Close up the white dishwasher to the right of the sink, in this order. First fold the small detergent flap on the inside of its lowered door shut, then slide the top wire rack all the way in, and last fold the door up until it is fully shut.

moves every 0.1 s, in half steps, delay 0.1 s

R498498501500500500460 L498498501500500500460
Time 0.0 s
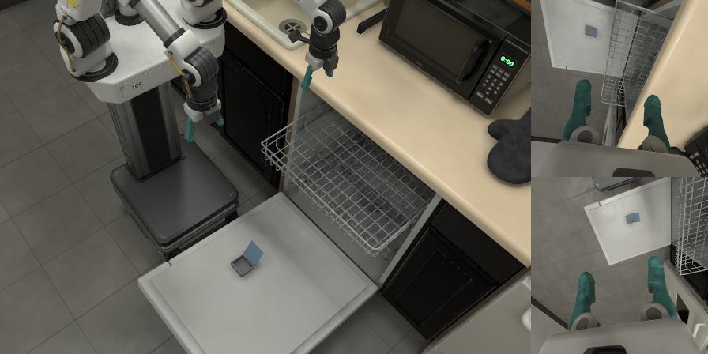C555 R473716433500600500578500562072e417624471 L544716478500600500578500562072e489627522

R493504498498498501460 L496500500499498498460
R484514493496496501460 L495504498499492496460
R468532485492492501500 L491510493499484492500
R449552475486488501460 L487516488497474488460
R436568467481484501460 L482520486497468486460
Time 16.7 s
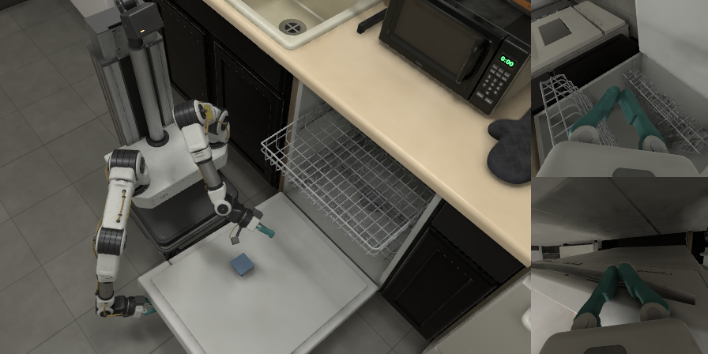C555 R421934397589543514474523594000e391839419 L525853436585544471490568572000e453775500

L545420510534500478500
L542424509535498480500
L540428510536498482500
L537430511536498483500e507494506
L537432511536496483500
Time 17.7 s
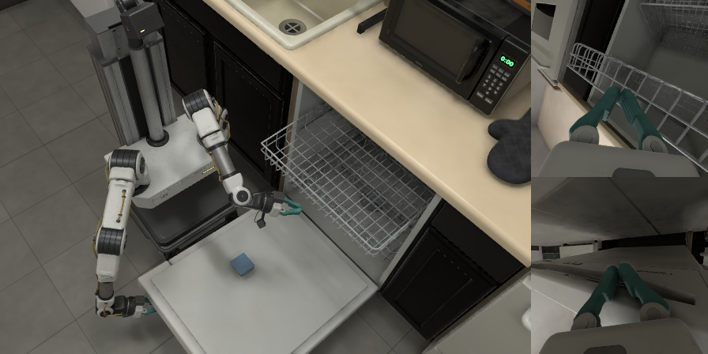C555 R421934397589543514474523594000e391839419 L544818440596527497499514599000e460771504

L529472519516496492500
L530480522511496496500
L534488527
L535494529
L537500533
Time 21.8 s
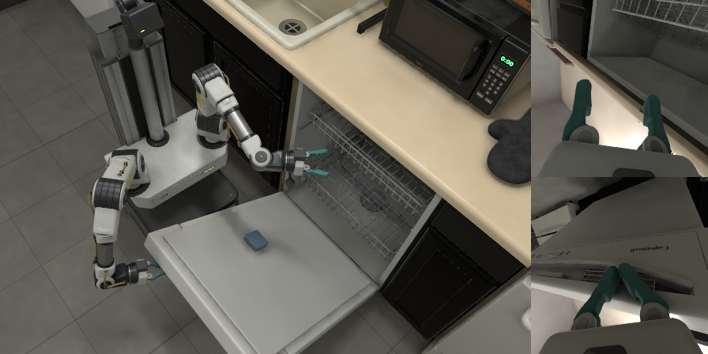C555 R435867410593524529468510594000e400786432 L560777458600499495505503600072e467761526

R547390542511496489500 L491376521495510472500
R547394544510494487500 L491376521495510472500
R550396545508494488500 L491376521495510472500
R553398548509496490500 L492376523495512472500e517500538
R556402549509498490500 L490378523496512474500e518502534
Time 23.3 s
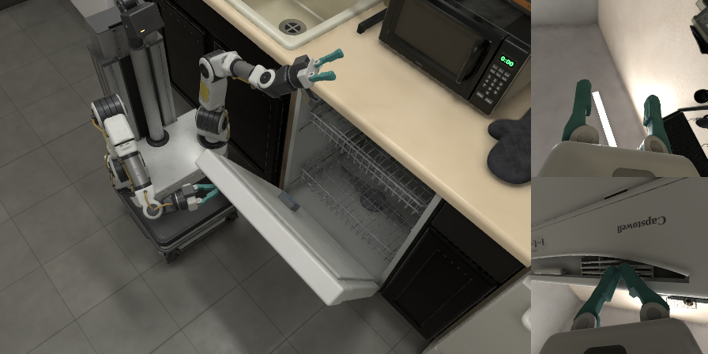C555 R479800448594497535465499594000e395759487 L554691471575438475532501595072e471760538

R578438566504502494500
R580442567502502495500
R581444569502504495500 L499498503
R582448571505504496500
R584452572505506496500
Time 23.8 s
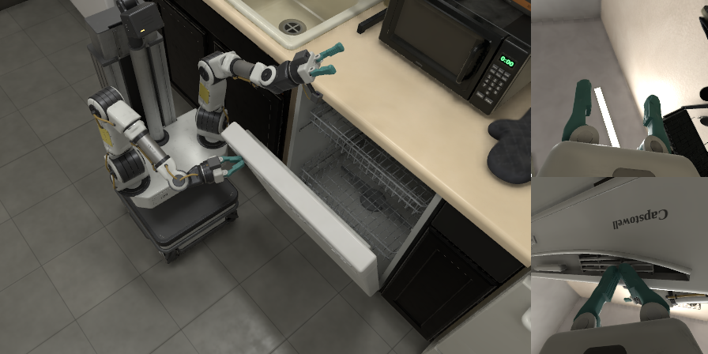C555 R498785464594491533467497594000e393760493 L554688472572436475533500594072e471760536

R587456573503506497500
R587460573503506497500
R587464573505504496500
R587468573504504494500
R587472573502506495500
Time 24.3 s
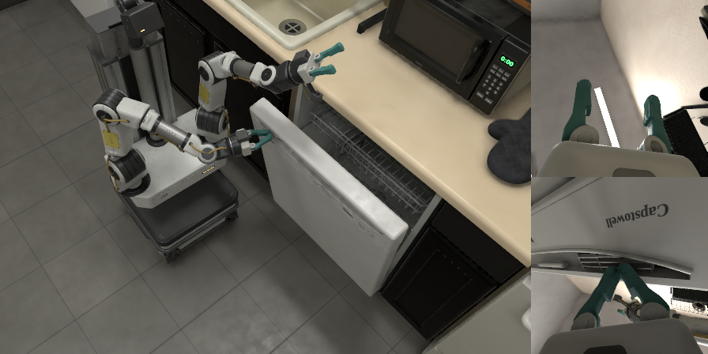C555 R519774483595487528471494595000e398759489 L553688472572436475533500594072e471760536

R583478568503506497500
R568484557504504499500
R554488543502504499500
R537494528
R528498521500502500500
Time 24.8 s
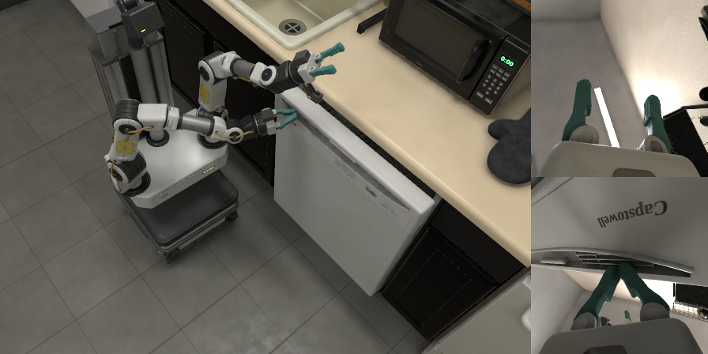C555 R538769498596483524474492596000e412761481 L554688472572436475533500594072e471760536

R524498518
R527498519
R530498522499500498500
R534498525
R534498525
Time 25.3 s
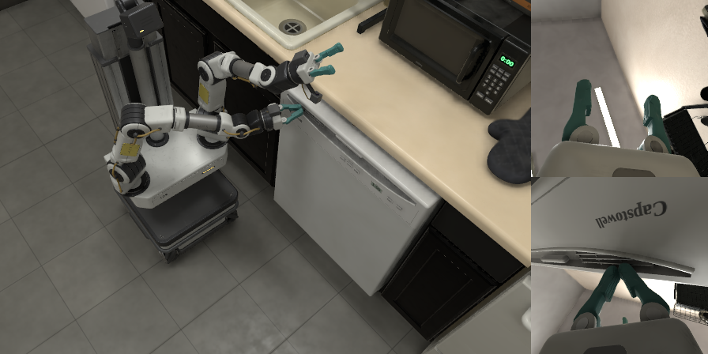C555 R542768502596482523475491597000e417763480 L553688471572436475533500594072e471760536

R530500522500502500500
R522500517
R518500514500500500500
hold
hold
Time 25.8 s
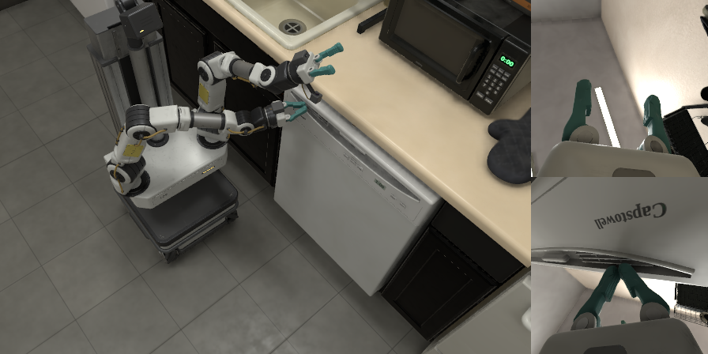C555 R545768504596481521476491597000e420764480 L553688471572436475533500594072e471760536

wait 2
L505500507
L506500510
L506500510
hold
R519500516
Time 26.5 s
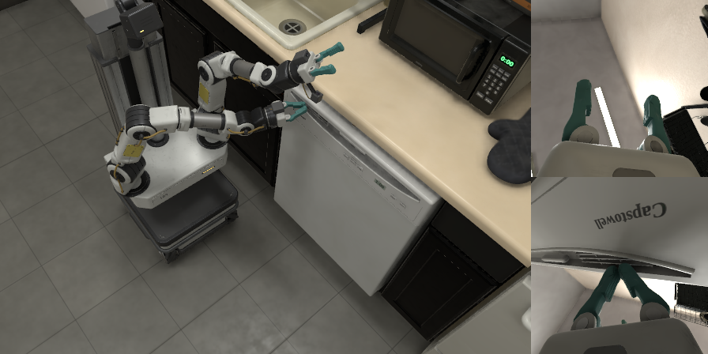C555 R545768504596481522476491597000e420764480 L553688472572436475533500594072e471760537

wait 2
R513500510
R504500500500500500540
R486500486500500500540
R464500469499500498540
R445500448498500501540 L496498501
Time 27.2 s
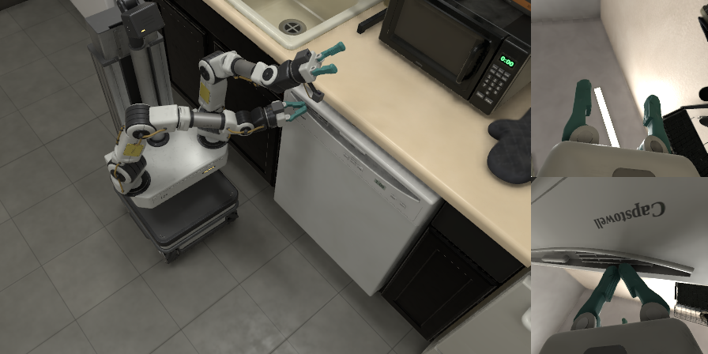C555 R544768504596481522476490597005e418763480 L555689473572436475533500594072e471760537

R437500439498500501540 L495498498
R438502441500500500527
R446502450
R462502463 L499498503
R478502476
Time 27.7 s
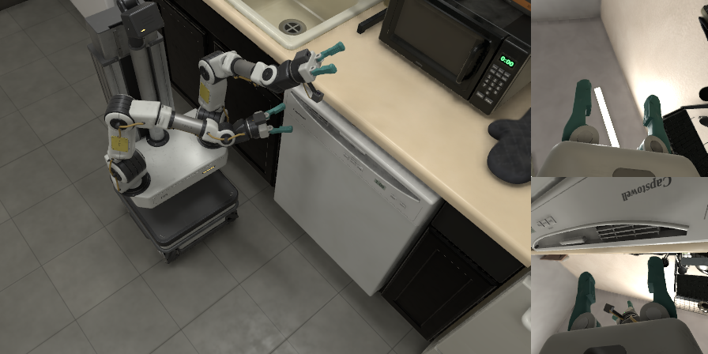C555 R530768492595481523475490596072e404760486 L554688472572436475533500594072e471760537

R488502485
R495500493
hold
hold
hold
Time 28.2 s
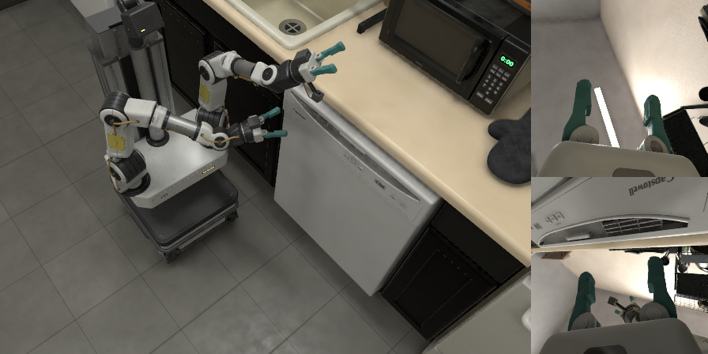C555 R527768489596481522475491596072e401760487 L554688473572436475533500594072e471760537

hold
hold
R497498499
hold
hold
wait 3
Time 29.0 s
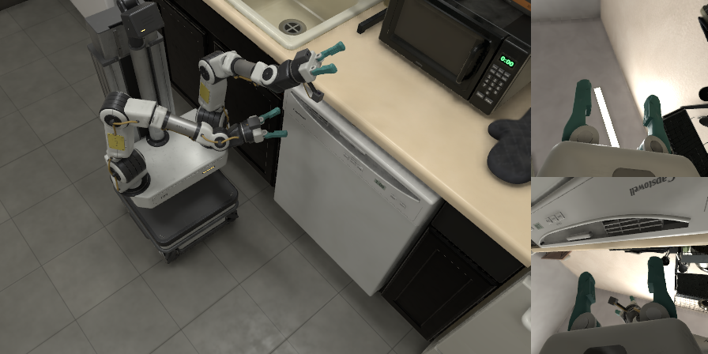C555 R527768488596481522476491597072e401760487 L554688473572436475533500594072e471760537

hold
hold
hold
hold
hold
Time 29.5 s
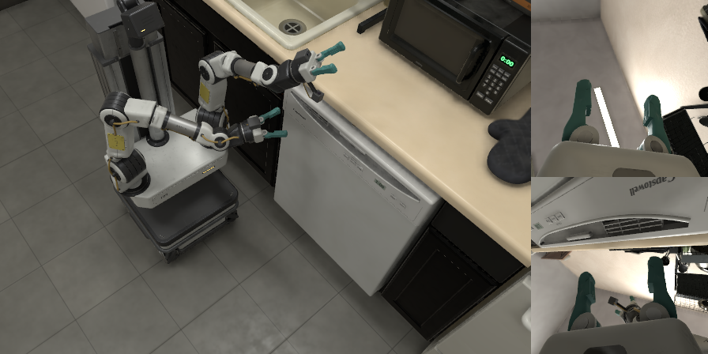C555 R527768488596481522476491597072e401760487 L554688473572436475533500594072e471760537

done
